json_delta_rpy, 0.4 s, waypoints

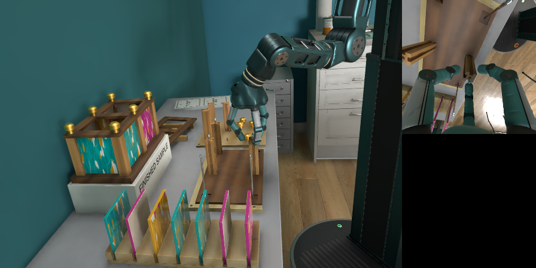R 459 19 132, -2 2 -100, -76 65 3, 40, tips 0 -28 152, 25 14 153, -25 14 153. Base. Camera 853 766 525, -29 -87 -40, -93 36 -11

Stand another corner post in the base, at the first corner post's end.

{"arm": {"position": {"x": -4.1, "y": -69.6, "z": 41.4}, "rotation": {"roll": -0.8, "pitch": 0.9, "yaw": -18.4}, "grip": 0.28, "thumb": {"thumb_x": 0.0, "thumb_y": -1.0, "thumb_z": 0.0}, "index": {"index_x": 0.3, "index_y": 0.0, "index_z": 0.0}, "middle": {"middle_x": -0.6, "middle_y": 0.5, "middle_z": 0.0}}, "base": {"forward": 0.1, "left": 0.0, "turn_left": 0.0}}
